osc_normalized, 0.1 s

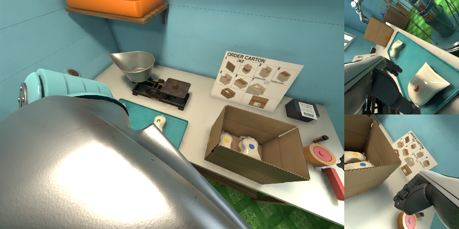R 556 -265 239, 0 0 -100, 63 78 0, 0, tips 13 39 123, 22 48 125, 4 50 125. L 110 630 100, 28 14 -95, -45 89 0, 92, tips 15 7 124, 21 -100 125, 4 -100 125. Base. Head 49 56. Camera 87 53 642, 37 42 -83, 75 -66 0

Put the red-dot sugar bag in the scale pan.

[0.000, 0.000, 0.000, 0.000, 0.000, 0.000, 1.00, 0.000, 0.000, 0.000, 0.000, 0.000, 0.000, 0.000, 0.000, 0.000, 0.004, -0.001, -0.098, 0.000, 0.000, 0.000, -0.78, 0.000, -0.016, 0.003, 0.000, 0.006, 0.000, 0.000, 0.000, 0.000, 0.000, 0.000, 0.000, 0.000, 0.000]
